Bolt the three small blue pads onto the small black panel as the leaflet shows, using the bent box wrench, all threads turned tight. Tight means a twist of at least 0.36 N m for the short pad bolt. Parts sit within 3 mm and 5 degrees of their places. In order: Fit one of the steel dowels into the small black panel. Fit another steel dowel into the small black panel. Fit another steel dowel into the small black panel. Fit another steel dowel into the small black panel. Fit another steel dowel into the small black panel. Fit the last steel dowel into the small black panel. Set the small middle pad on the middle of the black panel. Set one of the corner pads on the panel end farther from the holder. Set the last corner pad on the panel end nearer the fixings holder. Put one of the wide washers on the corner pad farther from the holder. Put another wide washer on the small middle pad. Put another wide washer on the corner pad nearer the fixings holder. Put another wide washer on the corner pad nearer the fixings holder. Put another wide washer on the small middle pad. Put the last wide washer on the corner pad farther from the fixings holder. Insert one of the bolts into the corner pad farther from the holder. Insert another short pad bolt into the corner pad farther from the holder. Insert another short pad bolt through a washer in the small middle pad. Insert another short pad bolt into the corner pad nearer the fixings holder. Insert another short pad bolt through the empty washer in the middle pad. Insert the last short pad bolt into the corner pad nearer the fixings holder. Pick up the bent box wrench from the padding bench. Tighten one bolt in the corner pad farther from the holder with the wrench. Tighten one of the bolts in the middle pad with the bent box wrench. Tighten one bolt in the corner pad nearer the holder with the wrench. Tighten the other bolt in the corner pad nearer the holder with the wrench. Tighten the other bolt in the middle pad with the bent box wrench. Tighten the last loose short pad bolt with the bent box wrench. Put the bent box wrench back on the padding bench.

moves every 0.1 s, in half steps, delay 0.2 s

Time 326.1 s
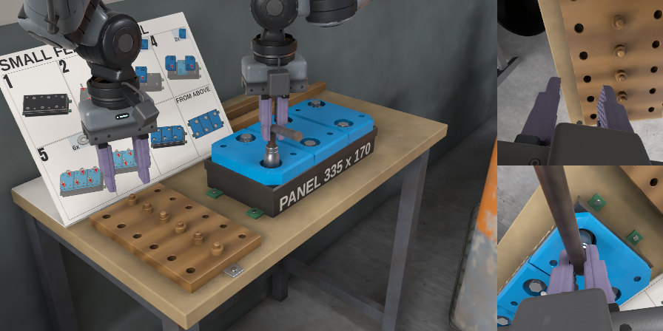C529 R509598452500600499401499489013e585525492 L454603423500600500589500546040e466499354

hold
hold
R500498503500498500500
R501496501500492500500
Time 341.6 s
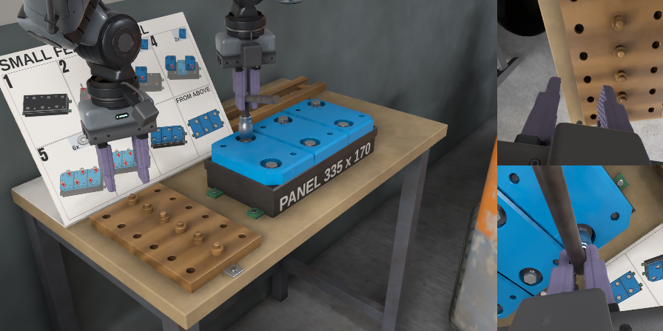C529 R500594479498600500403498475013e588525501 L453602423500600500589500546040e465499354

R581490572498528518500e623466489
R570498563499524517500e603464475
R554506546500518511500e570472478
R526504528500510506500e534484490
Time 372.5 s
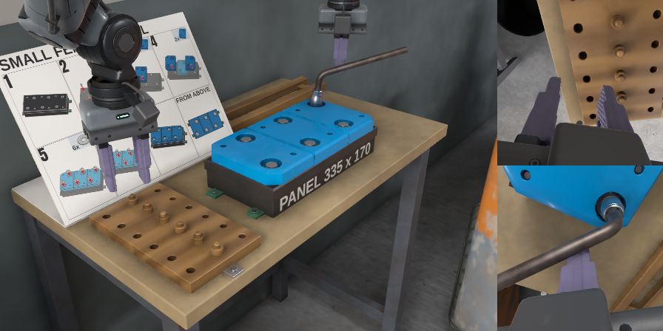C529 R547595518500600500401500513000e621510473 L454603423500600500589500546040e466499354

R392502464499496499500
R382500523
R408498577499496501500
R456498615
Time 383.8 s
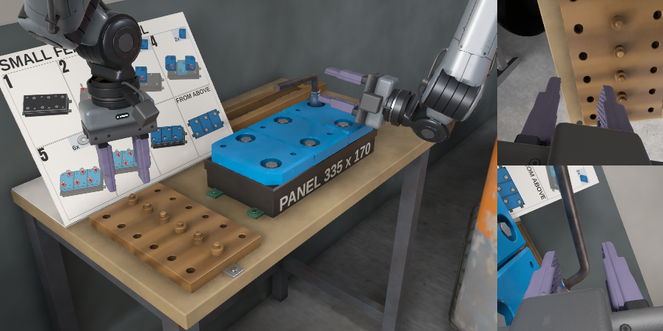C529 R534593501414488550521403512044e605517472 L454603423500600500589500546040e466499354

R461496523500500497460
R477498513500500497460
R493498504501500499460
R501500499500500500500
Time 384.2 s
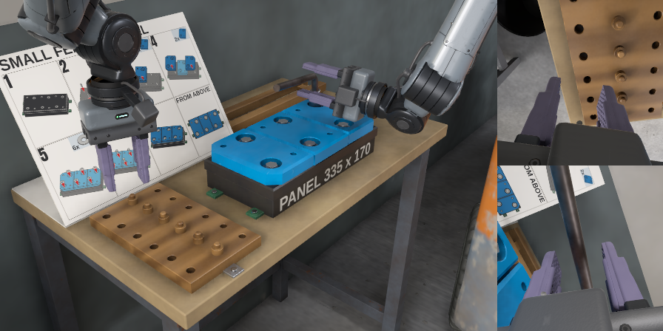C529 R525592506415490551518402511044e604518475 L454603423500600500589500546040e466499354

hold
R500500500500500500466
hold
hold
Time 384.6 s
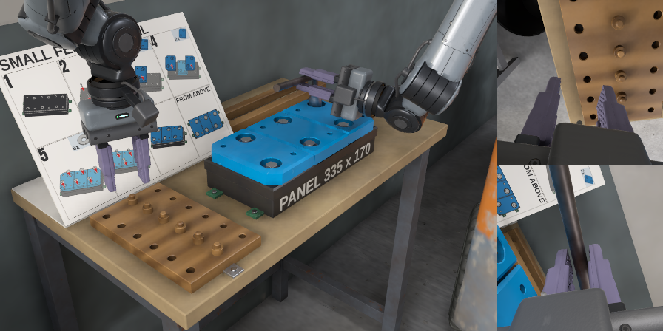C529 R525592506415490551518402511013e605518475 L454603423500600500589500546040e466499354

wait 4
R500476500
R499452501
R501432501500500500500
R503426509494504500500
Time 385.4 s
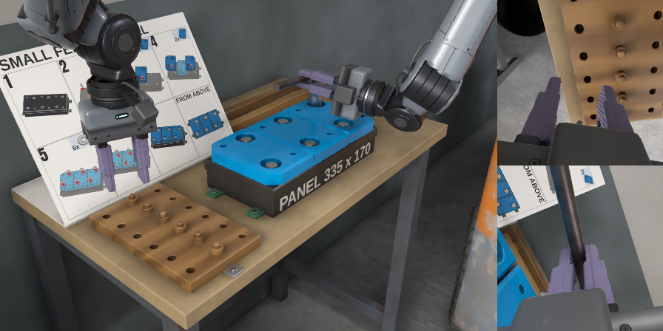C529 R525589506415490551518402511012e611516476 L454602423500600500589500546040e465499354

R513450532472514499500
R523482557449522495500
R530504568439528496500
R533518565436530496500
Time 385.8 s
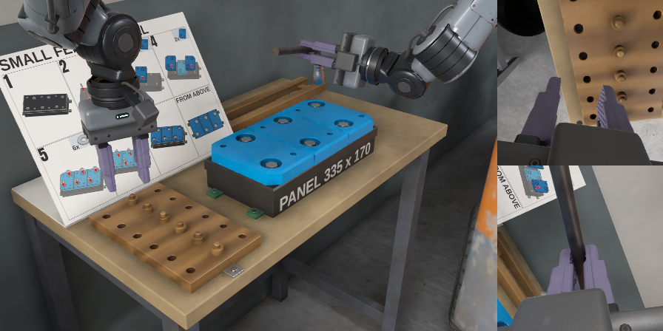C529 R527577511419501558517405525012e626508479 L454603423500600500589500546040e466499354

R538524555435532498500
R544526550435534498500
R545526543436534496500
R547524538438536498500
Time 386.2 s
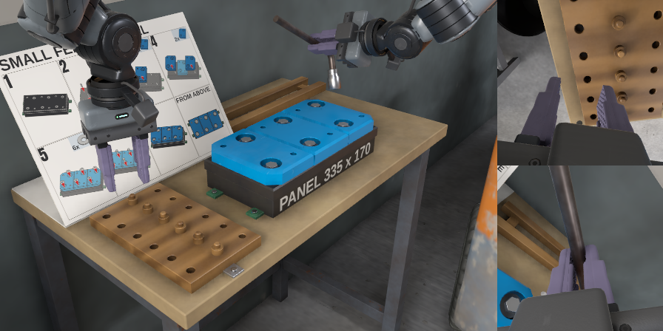C529 R535581525435535567526427563012e634501477 L454603423500600500589500546040e465499354

R551526531438538498500
R554526523438538495500
R557524518438538492500
R562524513441538489500
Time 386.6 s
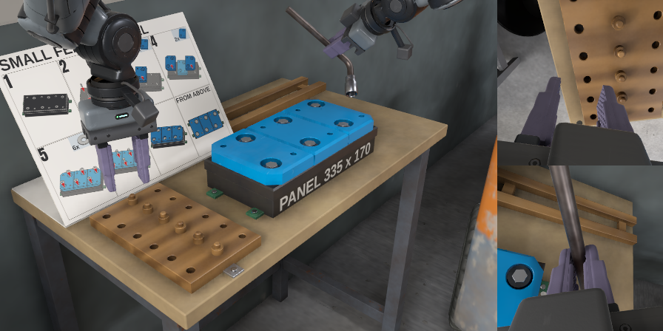C529 R546587532454568557545463581012e639497478 L454603423500600500589500546040e466499354

R565524511445538488500
R563522506450538487500e505500517
R564520504454534483500e495510510
R565518502461530479500e484520509
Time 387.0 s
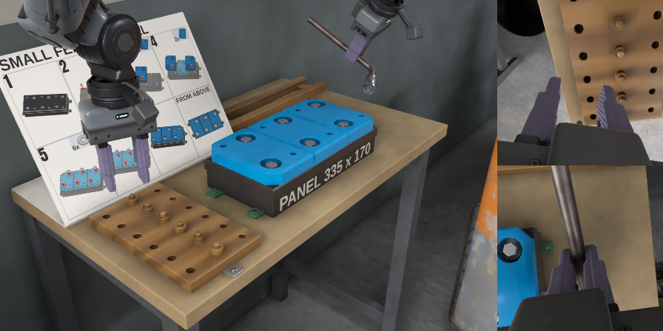C529 R559593535475591532567493574012e642495483 L454603423500600500589500546040e466499354

R565518502465528478500e465534497
R555526500472524482500e454542491
R541536497479518487500e456540500
R524544497486510491500
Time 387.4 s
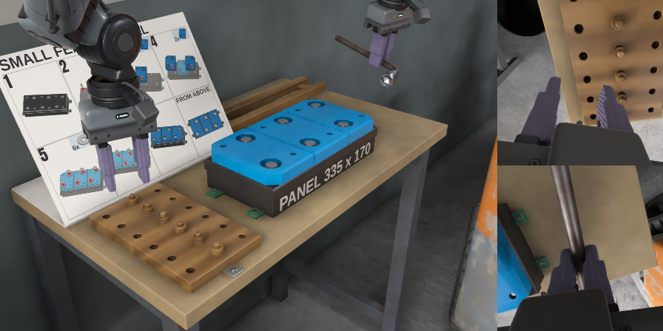C529 R573597536494599508582500557012e636502483 L454603423500600500589500546040e466499354

R507546499494504497500
R500546500
R500544500
R500544500
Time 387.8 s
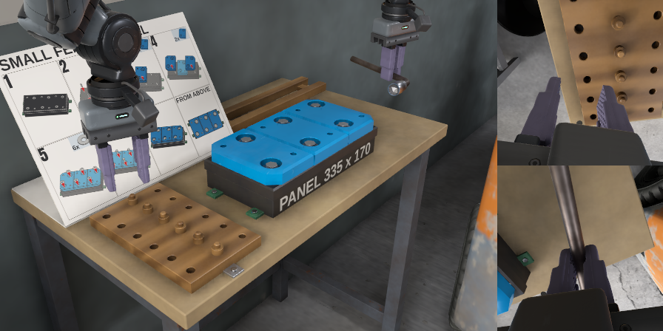C529 R578607536500600500586500551012e632506486 L454603423500600500589500546040e465499354

R499544499
R499544499
R500544500
R501544501
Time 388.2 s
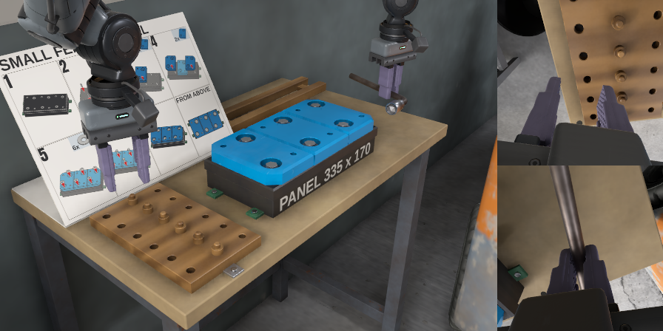C529 R578617536500600501586500551012e630508490 L454603423500600500589500546040e465499354

R500544500
R499542501
R500540500
R501524499
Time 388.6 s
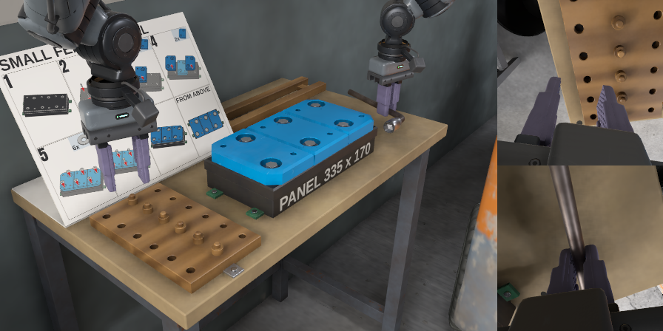C529 R578628536500600501586500552012e626512493 L454603423500600500589500546040e465499354

R500506500
hold
hold
R500500500499500501517
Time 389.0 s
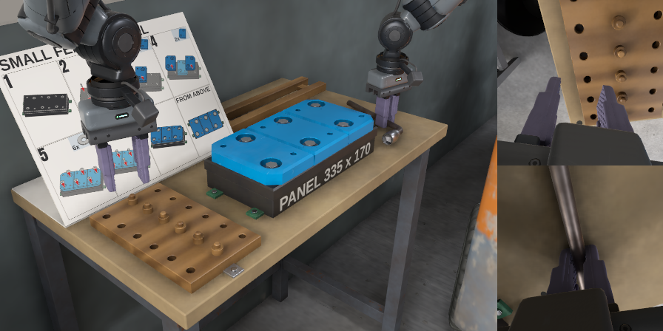C529 R578632536500600501586500552012e624513494 L454603423500600500589500546040e465499354

hold
hold
hold
hold
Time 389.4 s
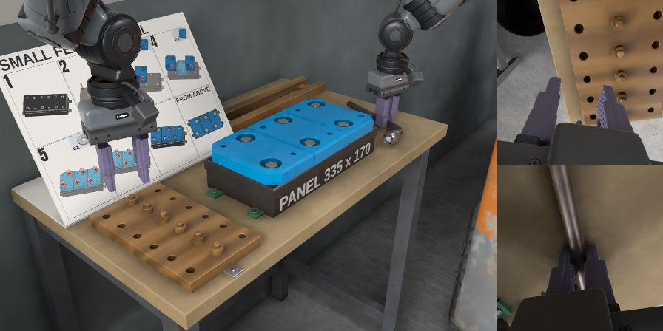C529 R578632536499600500586500552028e624513494 L454603423500600500589500546040e465499354

hold
R500498500
R500484500
R500466500500500500510
R500448500
R499436501500500500530
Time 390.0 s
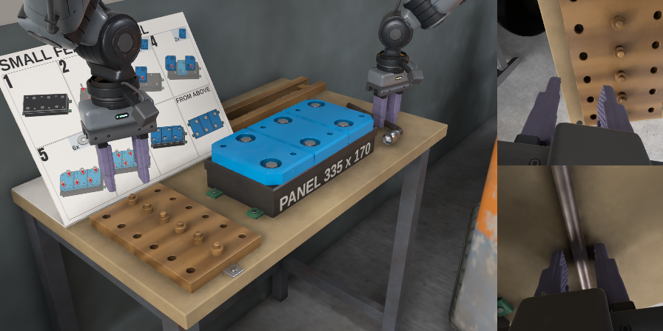C529 R578630536499600500586500552029e626511493 L454603423500600500589500546040e465499354

R494422508
R490408515
R488418519
R491438517
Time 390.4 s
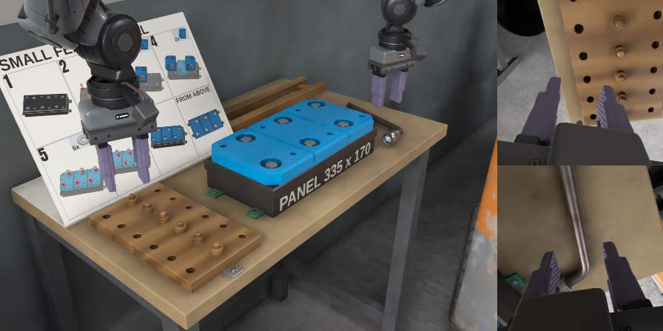C529 R577614537499600500586500552059e630508488 L454603423500600500589500546040e465499354

R494466508
R497488503
hold
hold
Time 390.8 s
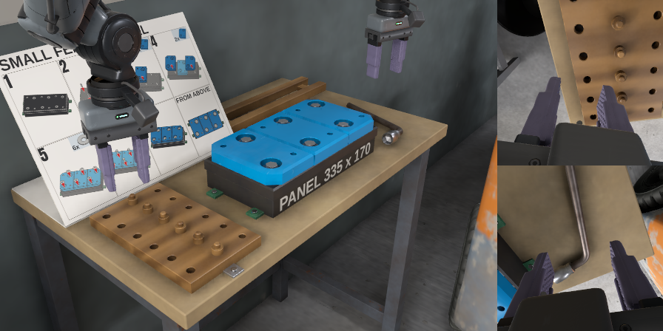C529 R575602540499600500586500552059e628509485 L454603423500600500589500546040e465499354

hold
hold
hold
hold
